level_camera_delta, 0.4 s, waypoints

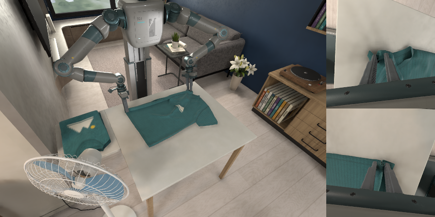R -257 938 942, 12 97 -22, -47 25 85, 22. L 270 936 1228, 12 97 -23, 76 -24 -61, 20. Base. Camera 968, 2 70 72, 100 -3 0

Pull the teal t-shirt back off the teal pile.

R500490501503500502509 L499491501502494502509 B500500500
